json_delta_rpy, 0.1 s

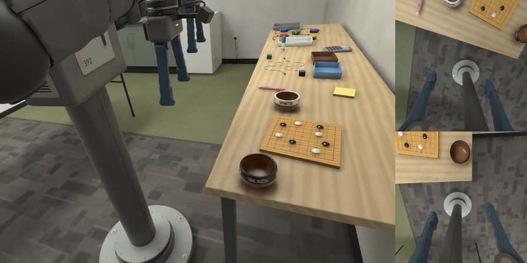R 394 -133 259, 0 0 -100, 0 -100 0, 124. L 384 161 291, 0 0 -100, 0 -100 0, 124. Camera 579 -623 471, -24 80 -55, 97 22 -10

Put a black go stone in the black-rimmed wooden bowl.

{"left": {"position": {"x": 11.0, "y": -2.9, "z": -6.0}, "rotation": {"roll": 0.0, "pitch": 0.0, "yaw": 0.5}, "grip": 0.84}}
